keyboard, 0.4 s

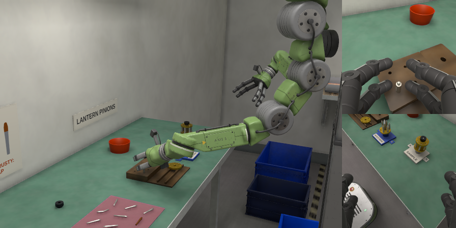R 366 390 1720, -68 68 -29, -46 -8 88, 126, tips 18 -74 147, 18 74 147, -18 74 147, -18 -74 147. L -90 541 1272, -55 52 65, 76 0 64, 18, tips 18 17 146, 18 -17 147, -18 -18 147, -18 17 147. Base. Camera 1407, 1 27 96, 100 -2 0

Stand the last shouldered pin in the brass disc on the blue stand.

L> x14 thumb 0 -5 0 index 0 6 0 middle 0 5 0 ring 0 -5 0
